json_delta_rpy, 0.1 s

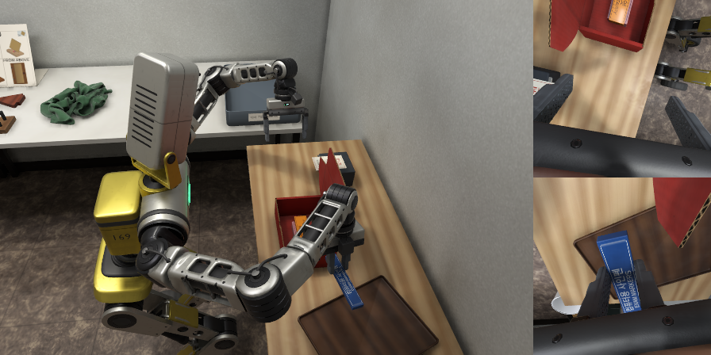R 478 -237 171, 4 -21 -98, 98 17 0, 29. L 420 205 267, 0 -34 -94, -100 -1 0, 110. Base. Camera 207 -773 993, 11 73 -67, 99 -15 1

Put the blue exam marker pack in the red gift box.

{"right": {"position": {"x": -6.7, "y": 21.0, "z": -0.5}, "rotation": {"roll": -0.1, "pitch": -0.4, "yaw": -1.6}, "grip": 0.00}}
